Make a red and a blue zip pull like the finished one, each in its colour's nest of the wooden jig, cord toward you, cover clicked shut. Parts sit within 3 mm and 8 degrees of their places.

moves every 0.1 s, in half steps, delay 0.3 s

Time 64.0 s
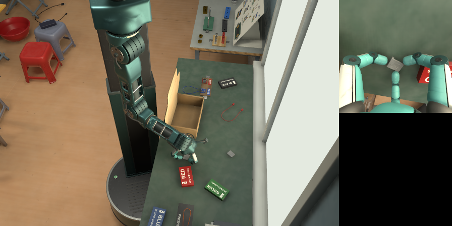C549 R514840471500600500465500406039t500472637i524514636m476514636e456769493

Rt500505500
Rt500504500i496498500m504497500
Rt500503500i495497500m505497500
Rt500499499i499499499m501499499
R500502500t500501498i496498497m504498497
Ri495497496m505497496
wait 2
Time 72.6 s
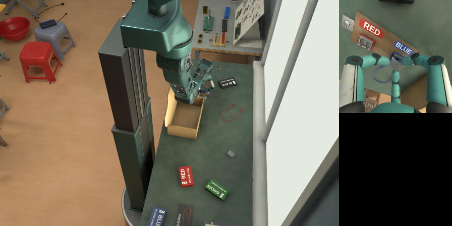C549 R543834584500600500486500401029t500477635i520512636m480512636e513762507

R500508500t500501500i497499499m503499499
Rt500499500i500500501m500500501
Ri501501500m499501500
Rt500498500i502501500m498501500
Rt500498500
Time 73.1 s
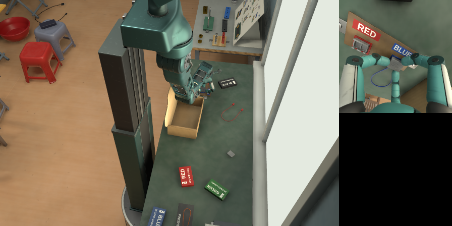C549 R543837583499600500485500401029t500477635i520512636m480512637e514762508

Rt500499500m498501500
hold
Rt500499501
hold
Ri501500500
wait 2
R500492500
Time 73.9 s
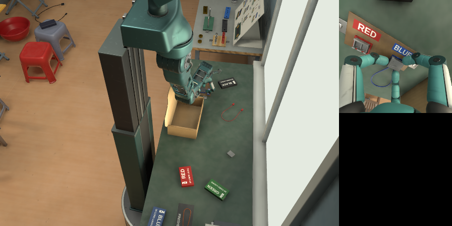C549 R543837584499600500485500401036t500474636i523513637m477513637e514762508

R499486499t500503500i497498500m503498500
R499488499t500509500i492496500m508496500
Rt500512500i489494500m511494500
Rt500510500i491495500m510494500
Rt500501498i496497497m505497497
Rt500498500i498499499m502499499
Rt500500501
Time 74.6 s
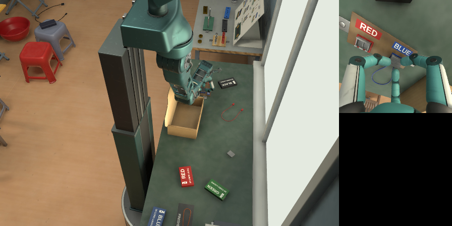C549 R543835583500600500485500401017t500484637i515508637m485509637e513763507

Rt500504498i494496496m507496496
Rt500501500i499499501m501499501
Rt500502499i498499499m502499499
Rt500506498i495497497m505497497
R500506500t500504501i497499501m503498501
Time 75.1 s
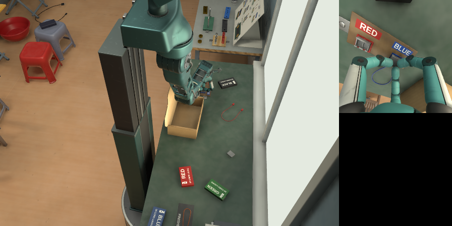C549 R543835583499600500485500401005t500487635i509505634m492505634e513763507

R500512500t500503501
R500514500t500503502i497498502m503498502
R500516500t500504501i496498501
R499522499499500499500t500505500m503498500
R500528500t500505496i493496495m507496495
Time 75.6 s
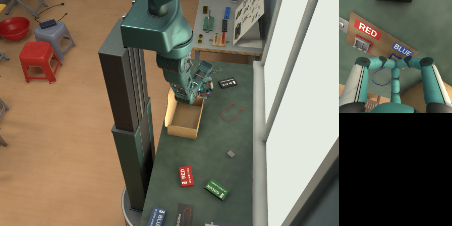C549 R543836584500600501485501401001t500491636i508505636m493504636e514762508

Rt500509492i487493489m513492489
Rt500512490i483490485m517490485
Rt500512492i484491487
hold
R498520496
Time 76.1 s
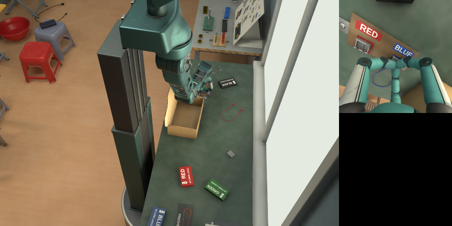C549 R543836584501600501485501401000t500493635i507504635m494504635e514762509

R498500496
R500476494500498500500t500511493m516491488
R510460493511494497500t500505495i491495492m510494492
R516452485524488489500t500494499i503502498m497501498
R527456473539480479500t500486501i511506501m489507501
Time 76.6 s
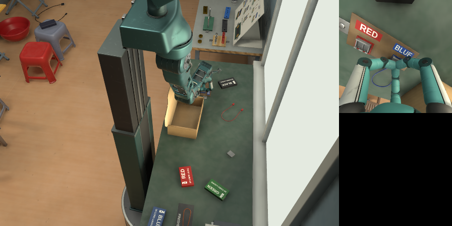C549 R543836584500600500485500401000t500494635i506504636m494503635e513763507

R538462467547472470500i512507502m488507502
R551468463540468463500t500491501i509505502
R562472462527466459500
R573474459507460463500t500499500
R579478453489456468500
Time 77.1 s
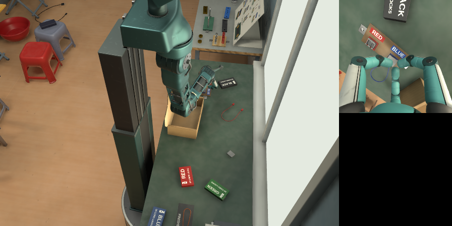C549 R550824579515594530505530405020t500481636i516509636m485509636e507768488

R579482453480456471500
R573488453474458478500
R566494461463462496500
R561500467452464513500
R553506473449470526500
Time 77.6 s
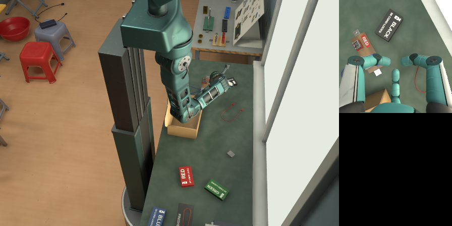C549 R570818567528588538548521415025t500479636i518510637m482510637e513767488

R542510479455476531500
R529516483467484527500
R517518488479488516500
R504514493490494507500
hold
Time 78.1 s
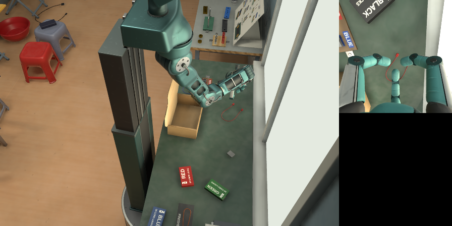C549 R583820558505600507570501429025t500479636i518510637m482510637e540754505

hold
R500500500
hold
R500510500e501508501
R500526500e501524501
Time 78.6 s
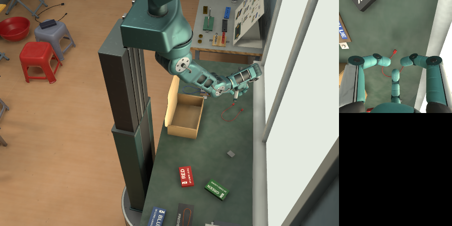C549 R584822557500600500573500431025t500479636i518510637m482510637e544750508

R500538500e501538501
R500542500e501542501
R500538500e500542500
R500526500e500530500
Re500514500
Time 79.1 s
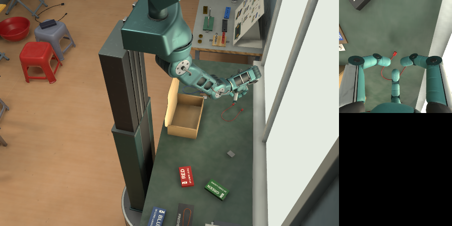C549 R584828557500600500572500431025t500479636i518510637m482510637e544757508

R500500500
hold
hold
hold
R501502499
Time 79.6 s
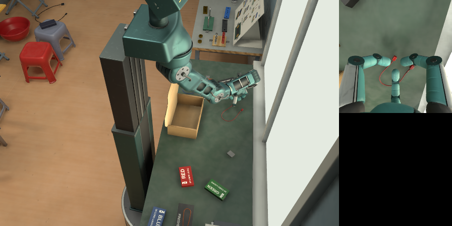C549 R584832557500600501572500431025t500479636i518510637m482510637e544761508

R501502499499500501500
hold
R500500500
hold
hold
R499516499501498499500t500501500i499499499m501499499
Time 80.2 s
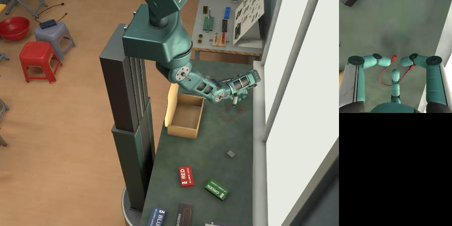C549 R584833557499600500572500431025t500479636i518510637m482510637e544760508

R497530497t500503499i496498498m504498498
R497532497t500501500i499499500m501499500
R500526500t500502499i497498499m503498499
Rt500501501i499500501m500500501
Rt500501499i498499499m502499499
R500500500t500501501i500500501m500500501
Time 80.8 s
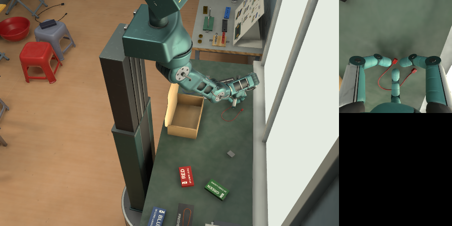C549 R584838556500600500573500432021t500481636i516509636m484509636e545759509

Rt500502500i498499500m502499500
Rt500504501i497498501m504498501
Rt500505500i496498500
Rt500505500i496498500m504498500
Rt500505500i496497500m505497500
Rt500500499i499500499m501499499
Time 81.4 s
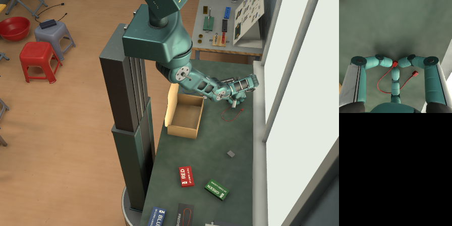C549 R584839557500600500573500432013t500485637i513507636m487507637e546759509

Rt500501498i497498497m504498497
Rt500502497i496497496m505497495
Rm504498497
Rt500503498
hold
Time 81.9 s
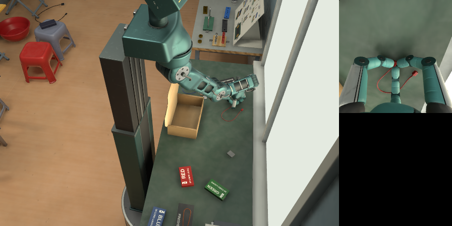C549 R584839557500600500573500432008t500487636i511506636m490506636e546759509

hold
R497478503
R493454510501504499500
R483448530507512498500
R471454552513520498500
R456472577518528498500
R446490594523534499500
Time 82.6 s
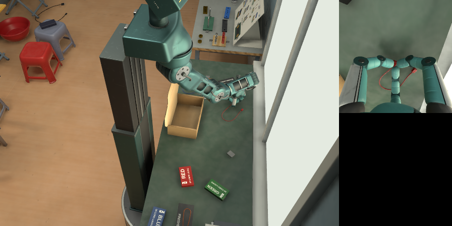C549 R583833558501600501571500430008t500487636i511506636m490506636e541762508

R442500601520536502500
R446500605513536504500
R452500611509536505500
R458500613505534507500
R453504612497534506500
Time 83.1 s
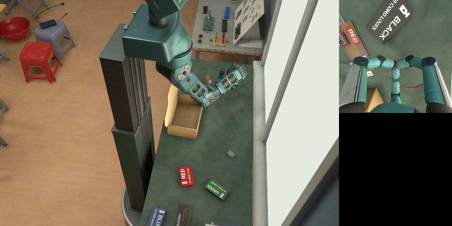C549 R572828578503599515552511415008t500487636i511506636m490506636e532767509

R443506605490534505500
R425506581486532503500i496497497m504497497
R412504554485530505500
R413502520486528503500
R430500496487528505500
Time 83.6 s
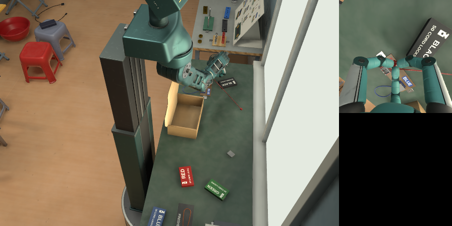C549 R557829610503599512519511402008t500487636i511506636m490506636e527755531

R468502473490526505500
R506504462494524503500i496496497m503497497
R525506461499518501500i496496496m503497497
R531504466500514500500i496496496m503497497
R525502476500508500500i496496497m503497498
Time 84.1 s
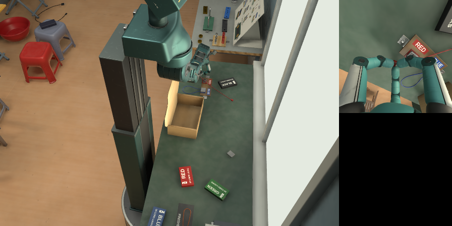C549 R540830611501600500494500400008t500487636i511506636m490506636e518758531

R514500485500504500500i496496497m503497498
R505500491i496496497m503497498
R503500497i496496496m503497497
Ri496496496m503497497
Ri496496496m503497497
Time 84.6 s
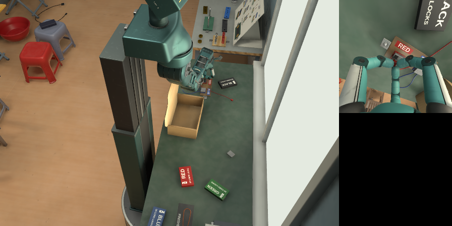C549 R546831604501600500485500401008t500487636i511506636m490506636e519762526

R500502500499500501500t500504498i496496497m503497498
R501510501500500506500i496496497m503497498
R503520503503500508500i496496497m503497498
R503522500505500507500i496496496m503497497
R501516499i496496496m503497497
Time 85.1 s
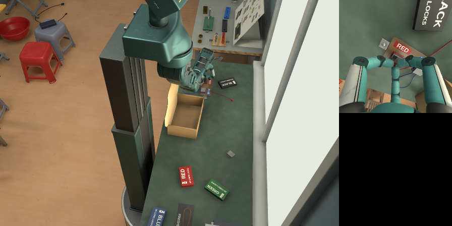C549 R546831604500600500485500401008t500487636i511506636m490506636e519762526

R501512499i496496496m503497497
R500510500t500503498i497497497m502498498
R500506500t500501499i499499499m501499499
Rt500499500i501500500m499500500
Rt500498500i501501500m499501500
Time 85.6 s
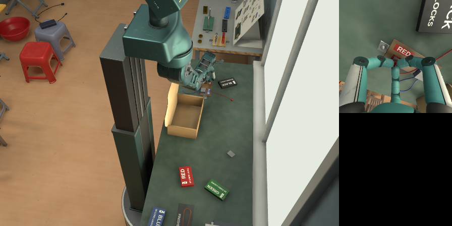C549 R547836604496600502484501401008t500487636i511506636m490506636e521760527

Rt500497500i502501500m498501500
Rt500496500i504502500m496502500
Rt500495500i505503500m494503500
hold
hold
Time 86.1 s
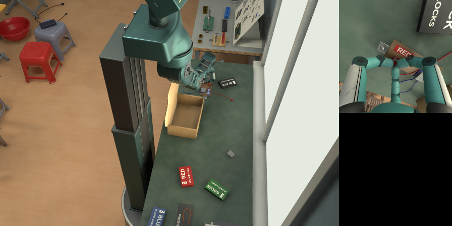C549 R547836604496600502484502401012t500484636i512507636m488507636e521760527

hold
hold
hold
R501480499503500500500
R505462494508502497500t500499500i502501500m498501500
R513460483525502488500
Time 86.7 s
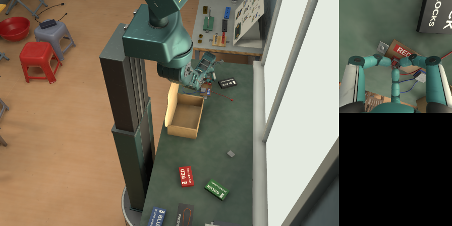C549 R547836604496600502484501401022t500480636i516509636m483510636e521760527

R520466472542502479500
R528472461553504470500
R536478452558504467500
R547484443543506471500
R557490438525508479500
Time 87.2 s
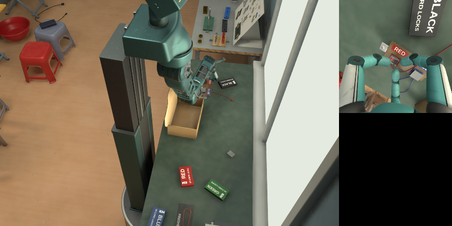C549 R551827600510595529485530406025t500479636i518510636m481511636e514773507

R568496432508508486500
R574504424497510489500
R569506428486508498500
R560510438476506508500
R553514448460506523500
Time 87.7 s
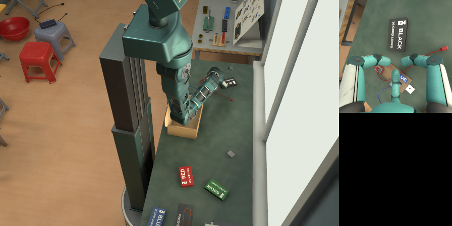C549 R568824583529584546487551415025t500479636i518511636m481511636e509778489

R548520457448506536500
R540520466449504537500
R529522475459502533500
R516520482474502522500
R507516490488502510500
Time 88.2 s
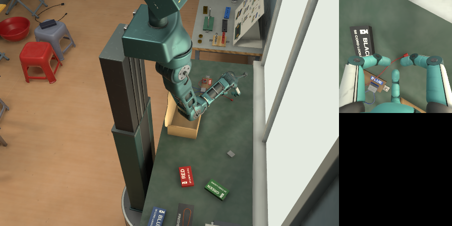C549 R580829569510599513476515404025t500479636i518511636m481511636e522774499

R500510494
hold
hold
hold
R500518500500498500500t500501500i499500500m501499500
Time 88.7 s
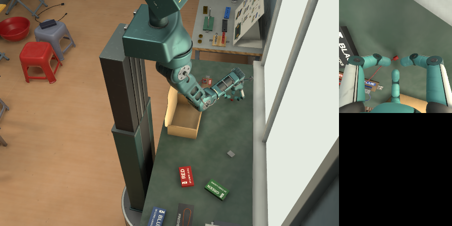C549 R582833565500600500474500403025t500479636i518511636m481511636e529770504

R500532500500496500500t500502499i498499499m503498499
R500532500500496500500t500502500i499499500m502499500
R500524500t500501500
R500514500t500502499i497498498m503498498
Rt500499500i500500501m500500501
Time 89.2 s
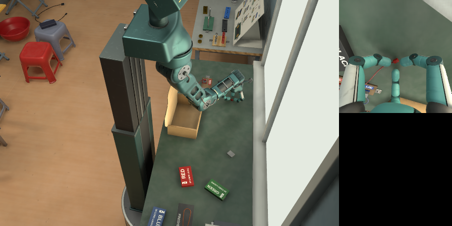C549 R582838566500600500476500403022t500481636i517510636m483510636e530769505

Rt500501500i498499499m502499499
Rt500501501i500500501m501500501
Rt500504501i497498501m504498501
Rt500504501i497498501
Rt500504500i496498500m504498500
Rt500504500i496498500m505497500
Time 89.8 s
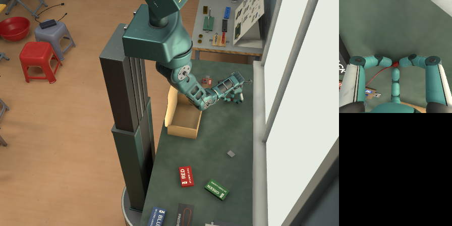C549 R582840566500600500477500403019t500482636i516509635m485509636e530769505

Rt500504500i496498500m505497500
Rt500499500i499500500m501500500
Rt500501498i497498497m503498496
Rt500502497i496498496m505497495
Rt500503498
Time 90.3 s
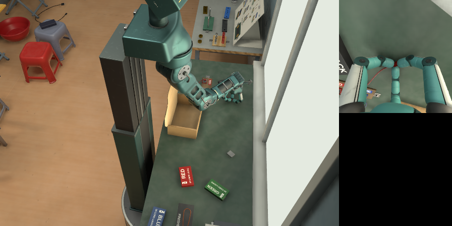C549 R582839566500600500477500403008t500488637i512507637m490506638e530769505

Ri498499499m503498498
hold
hold
R499476501
R493454505500498500500
R478448518501492499500
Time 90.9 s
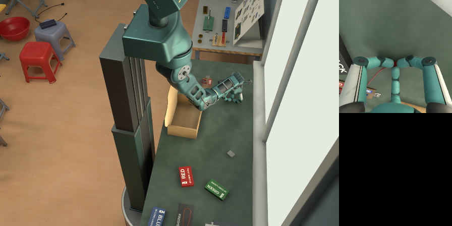C549 R582839566500600500477500403008t500487636i511506636m490506636e530769505

R460458531501488499500
R440476550504482498500
R423492565506478500500
R411500570504474501500
R401500566503472503500
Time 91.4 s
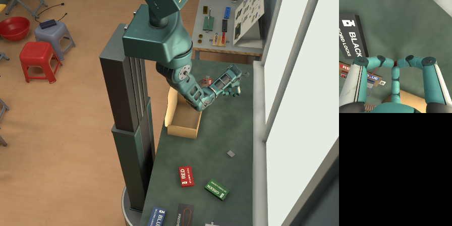C549 R574829572501600502485502401008t500487636i511506636m490506637e526770506

R395498555503472503500
R391496541500472503500
R392498528497474500500
R403504522496476499500i498498499m504497497
R436508525496478499500
